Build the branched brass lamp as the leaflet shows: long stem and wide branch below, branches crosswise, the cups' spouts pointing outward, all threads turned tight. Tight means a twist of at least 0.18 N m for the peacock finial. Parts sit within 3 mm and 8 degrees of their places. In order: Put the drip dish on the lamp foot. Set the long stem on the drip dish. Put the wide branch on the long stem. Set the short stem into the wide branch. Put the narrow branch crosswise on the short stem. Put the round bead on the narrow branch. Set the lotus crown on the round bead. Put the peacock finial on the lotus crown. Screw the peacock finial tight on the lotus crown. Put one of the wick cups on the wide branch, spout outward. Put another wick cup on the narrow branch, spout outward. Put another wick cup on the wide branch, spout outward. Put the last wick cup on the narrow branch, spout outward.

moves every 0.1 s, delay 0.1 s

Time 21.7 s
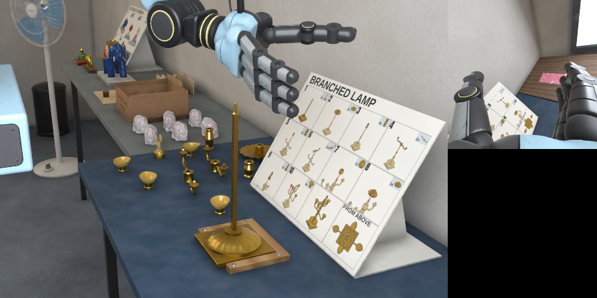C521 R531539455581514443442536427152t500408676i530590678m500590678r470590678e422427505

hold
Ri500503499r500503499
Ri500513494r500513494
Ri500520490r500520490
Ri500527483r500527483
Ri500521485r500521485
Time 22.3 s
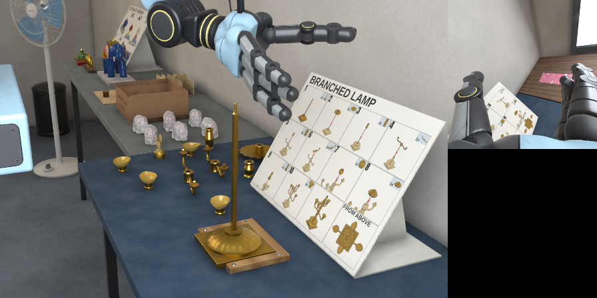C521 R531539455581514443442536427152t500408676i530606671m500590678r470606671e422427505

Ri500513489r500513489
Ri500507494r500507494
hold
hold
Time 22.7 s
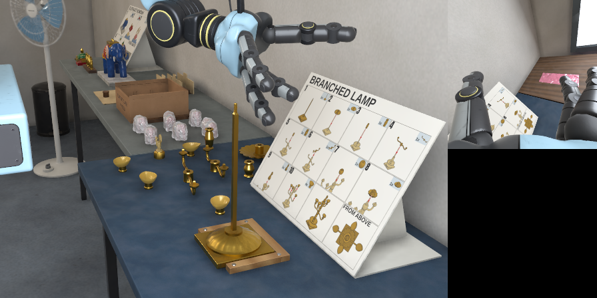C521 R531539455581514443442536427152t500407676i530624657m500590678r470624657e422427505

R501500501503500500500t500504500m500497500
R503500503507500500500t500507500m500493500
R506501506514501500500t500510500m500490500
R508501509521501500500t500510499m500490499
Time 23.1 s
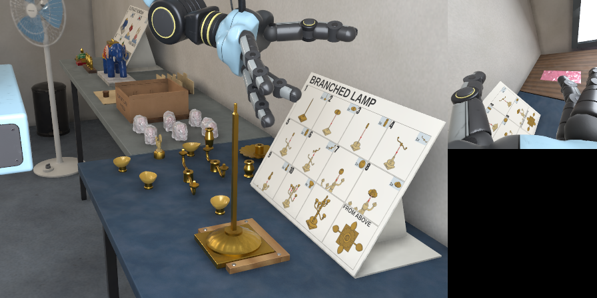C521 R532539455581518444442541430148t500413676i530625657m500584679r470625657e422425504

R509502513527502501500t500509499m500490499
R509503515531503501500t500508500m500490500
R509503517533505502500t500507500m500490500
R508503519533507503500t500506500m500489500
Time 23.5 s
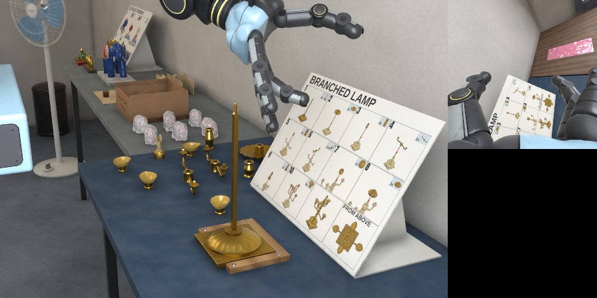C521 R536541461579538452440565453124t500424676i530625657m500571678r470625657e422416490

R506503520532508504500t500507500m500489500
R505504520532509504500t500507500m500489500
R504505520532510505500t500508499m500489500
R503505519532511506500t500509499m500489500
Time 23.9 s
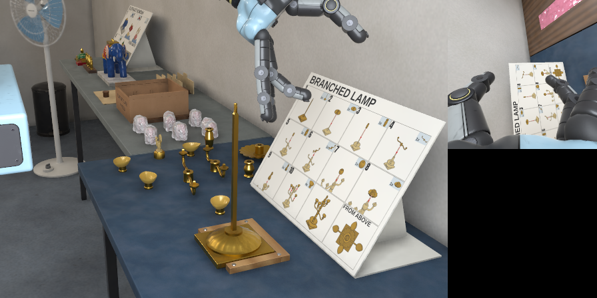C521 R538543470571561465434575494103t500431676i530625657m500558678r470625657e421409476

R502504518530511507500t500509500m500489500
R501504518528512508500t500509500m500489500
R500504517526512508500t500509500m500489500
R500504514522510507500t500509500m500495500
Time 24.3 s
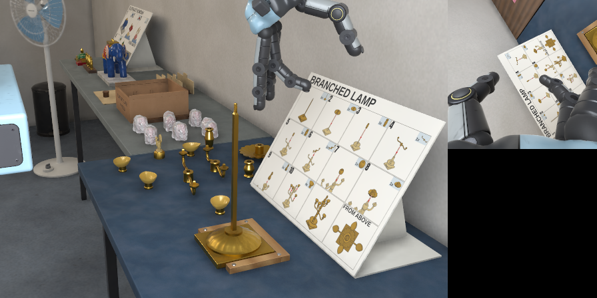C521 R539545478560578483430562535080t500441676i530625657m500544678r470625657e423406466

R500503511518509507500t500509500m500496500
R499503510516509507500t500510500
R499504510516509507500t500511500e510499484
R499504510515509508500t500503500i500499501m500493499r500499501e510500487
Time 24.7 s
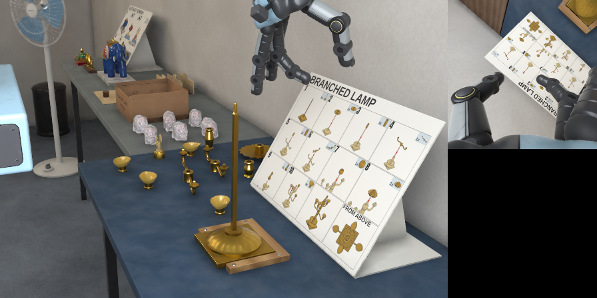C521 R538546483552585496432544559064t500452676i530625657m500539678r470625657e426404458

R499504510515509508500t500511498i500494505m500480495r500494505e512500486
R499504510515509508500t500502500i500500501m500501500r500500501e513500484
R498504510515510509500t500503500e514501484
R497504511515510510500e514502485
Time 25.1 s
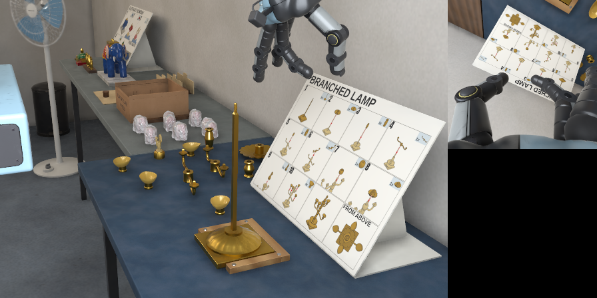C521 R538547488543590508438523575049t500459675i530622659m500531677r470622659e430404453

R498504511514509509500e514502487
R498504508511507508500i500501499r500501499e513502488
R499502505507504506500e509502491
R499501502
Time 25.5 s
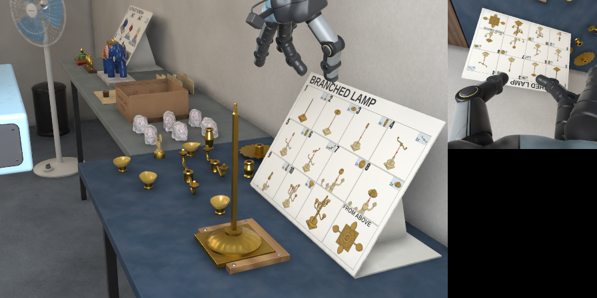C521 R537549492534592519447502585056t500459676i530624657m500538678r470624657e435405448

hold
hold
hold
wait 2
B498500500
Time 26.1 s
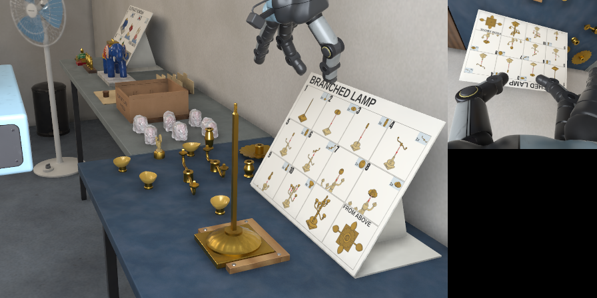C521 R537549492533592520447500585056t500459676i530624657m500538678r470624657e436405447

B488500500
B472500500
B457500500
B447500500
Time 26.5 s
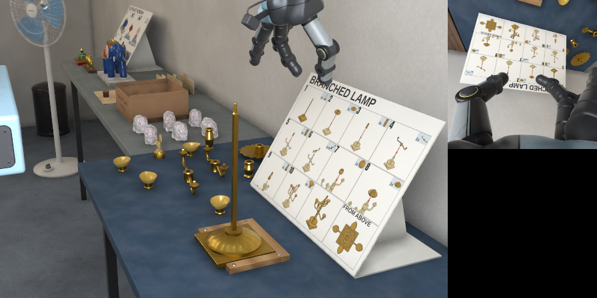C521 R533549491532592520447500585056t500459676i530624657m500538678r470624657e432405445

B443500500
B444500500
B452500500
B464500500
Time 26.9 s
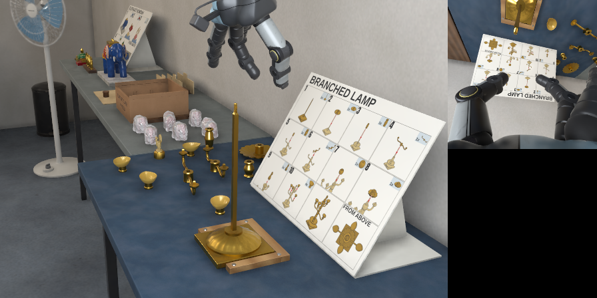C521 R512549482533592520447500585056t500459676i530624657m500538678r470624657e411405436

B479500500
R502501501500500500500
hold
R501501500
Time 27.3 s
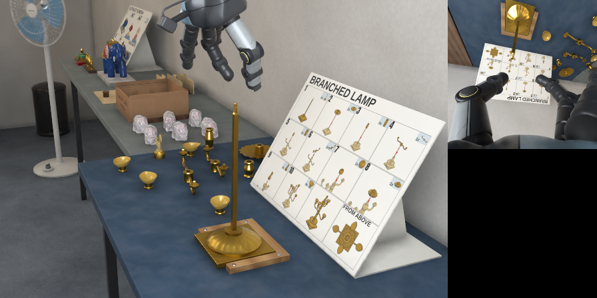C521 R502549478533592521447500585056t500459676i530624657m500538678r470624657e402405432

hold
hold
hold
R500495503
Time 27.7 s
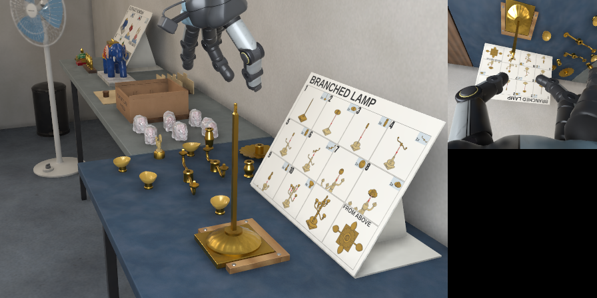C521 R503549478533592521447500585056t500459676i530624657m500538678r470624657e402405432

R500491508
R500493519
R500501530
R502509541
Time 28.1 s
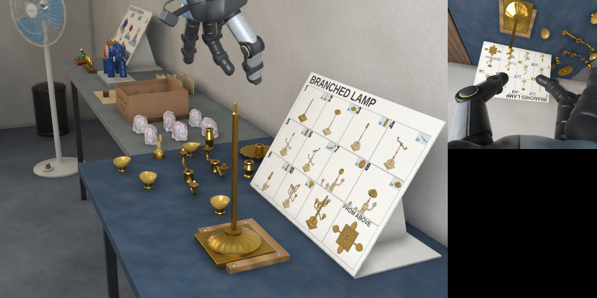C521 R503546481533592521447500585056t500459676i530624657m500538678r470624657e401405433

R502513548
R502517552
R502519552
R502520552
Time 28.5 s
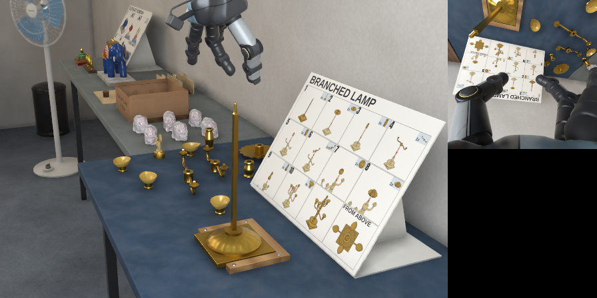C521 R504551500533592520447500585056t500459676i530624657m500538678r470625657e406409445

R503520551
R503520551e508520541
R504520551
R504521551
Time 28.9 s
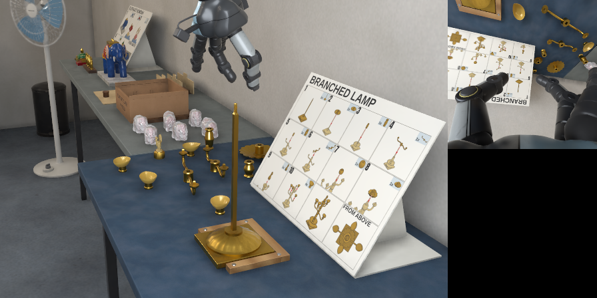C521 R505560521533592520447500585056t500459676i530625657m500538678r470625657e411417461

R504522550
R505522549
R505522549
R506523549
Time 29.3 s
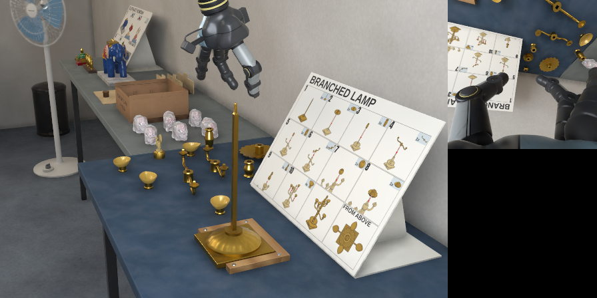C521 R507569542533592520447500585056t500459676i530625657m500538678r470625657e414428477

R507524549
R508525548
R509525548
R509526547
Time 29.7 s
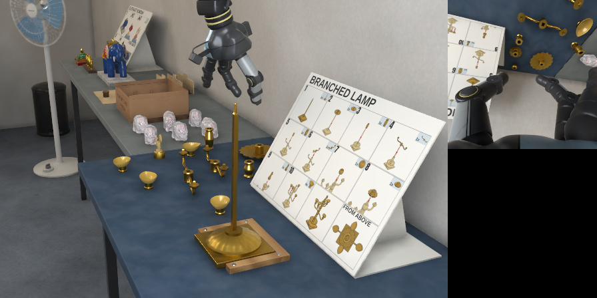C521 R509579562533592520447500585056t500459676i530625657m500538678r470625657e418441491

R510526547e505542532
R510528545e506545531
R511530544
R510532537
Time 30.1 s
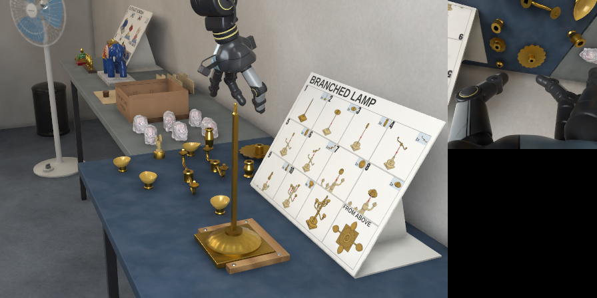C521 R513590582533592520447500585056t500459676i530625657m500538678r470625657e420459505

R509533529
R505528518
R503522509
R502511502
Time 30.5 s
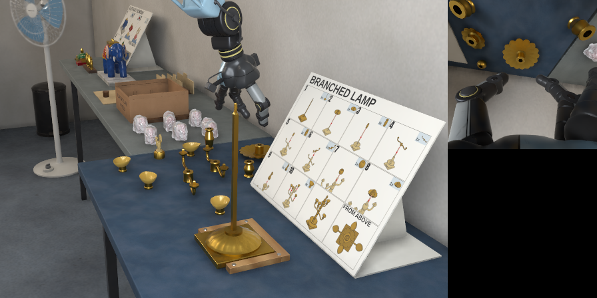C521 R516603595533592519447501585056t500459676i530625657m500538678r470625657e424477512

R501504499
hold
hold
hold
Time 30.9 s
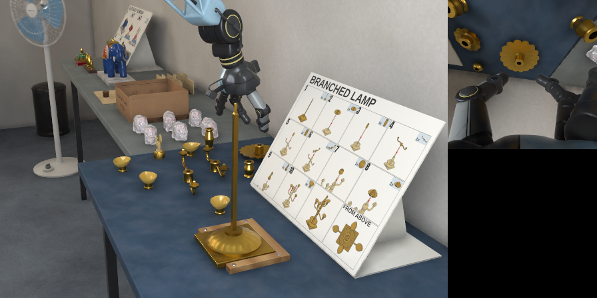C521 R517606595533592520447500585056t500459676i530625657m500538678r470625657e425479513

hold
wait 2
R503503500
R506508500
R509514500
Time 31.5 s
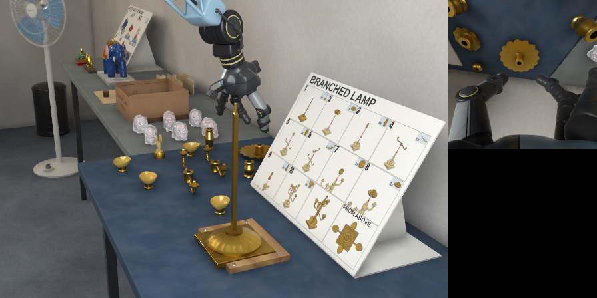C521 R518606595533592520447500585056t500459676i530625657m500538678r470625657e425479513

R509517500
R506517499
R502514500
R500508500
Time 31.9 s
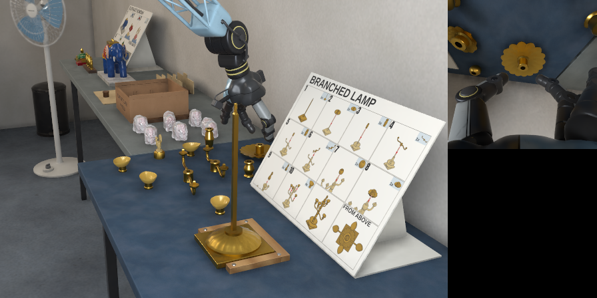C521 R521613595533592520447500585056t500459676i530625657m500538678r470625657e428485513

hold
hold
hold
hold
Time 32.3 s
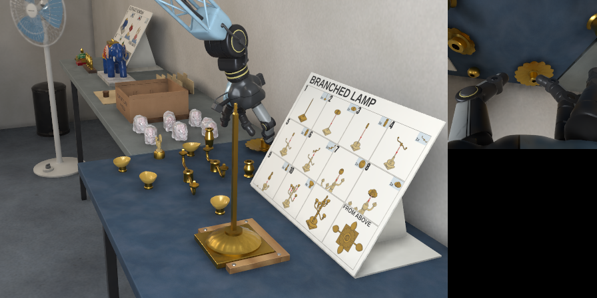C521 R521614595533592521447500585056t500459676i530625657m500538678r470625657e429487514

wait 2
R500493500t500503500m500497500
R500486501500499500500t500506499i500498502m500490498r500498502
R501482503500496500500t500501500i500501500m500499500r500501500
R503484505500493500500t500503500i500500501m500496500r500500501
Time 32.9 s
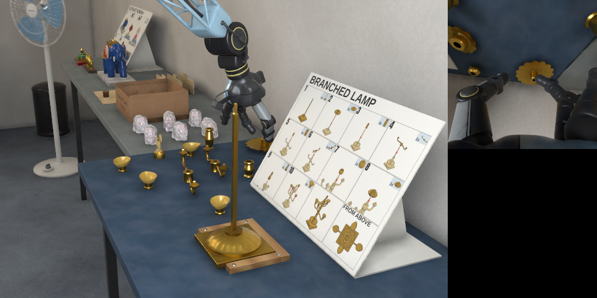C521 R521612595533592521447500585050t500462675i530624657m500535677r470624657e428485513

R504488509501490500500t500500501i500500499m500503501r500500499
R505490511501487500500
R505492513502484500500i500501499r500501499
R507494514502482499500
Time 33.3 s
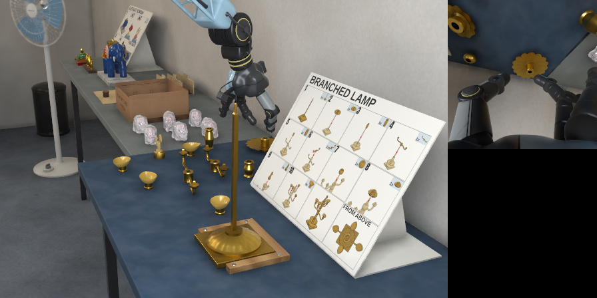C521 R522606599530592525436500577048t500463676i530624657m500534678r470624657e432483509

R507497515502482499500
R506499515503483499500
R506503513503485498500
R505506510503487498500
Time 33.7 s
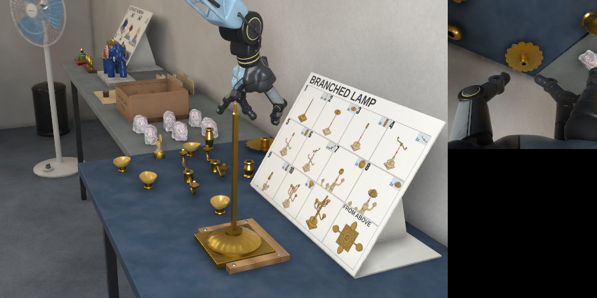C521 R524605605524591534419500558049t500463676i530625657m500535678r470625657e441487504

R503513508502490499500
R503517506502493499500
R501520503
R500518501501498500500
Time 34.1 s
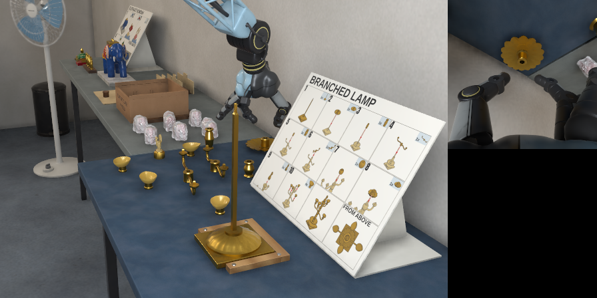C521 R526610609521590540411500546049t500463676i530625657m500535678r470625657e447495502

R499512500
hold
hold
R500499500
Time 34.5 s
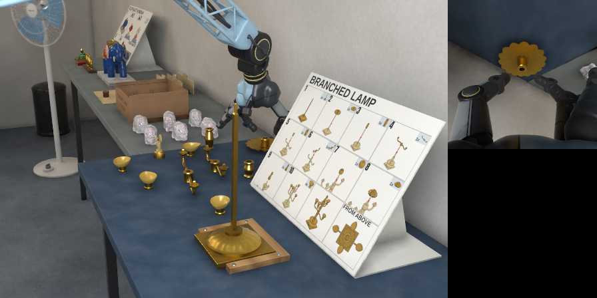C521 R526615609520589541410500544049t500463676i530625657m500535678r470625657e448499501

hold
hold
hold
hold
R500505499t500502500m500499500
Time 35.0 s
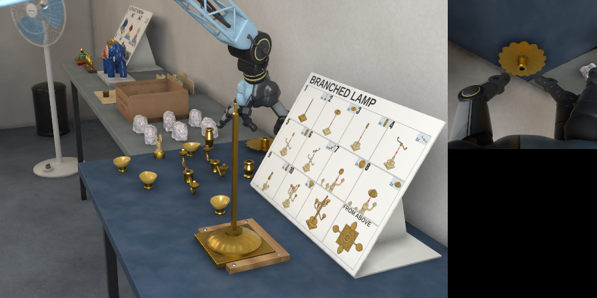C521 R526615609520589541410500544049t500463676i530625657m500535678r470625657e448499501

R499510499t500506500m500495500e498506504
R499516499t500509500m500492500
R499517500t500511500m500490500
R500515499t500511500m500489500
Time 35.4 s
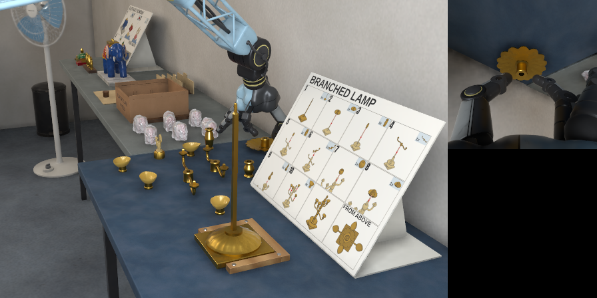C521 R526619609520589541410500544038t500469676i530625657m500530678r470625657e448501502

R500510500t500507500m500489500
Rt500504499i500499501m500495499r500499501
Rt500507497i500494505m500491496r500494505
Rt500512496i500493506m500486494r500493506
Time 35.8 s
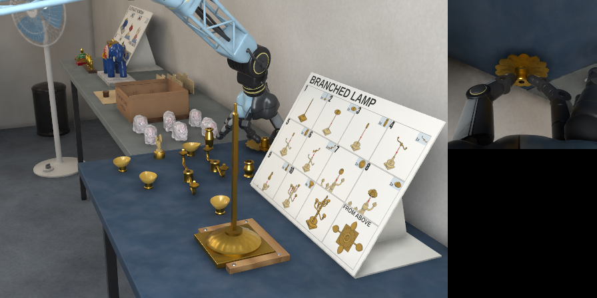C521 R526623609520589541410500544020t500476676i530624657m500520678r470624657e448504503

Rt500511496i500492506m500485494r500492506
Rt500512496i500492506m500484494r500492506
Ri500492506r500492506
Ri500492505r500492505
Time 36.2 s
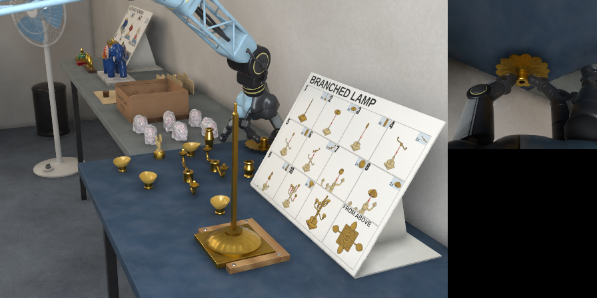C521 R526623609520589541410500544017t500479675i530614665m500519677r470614665e448505503

Ri500492505r500492505
Ri500492505r500492505
Ri500492505r500492505
Ri500492504r500492504
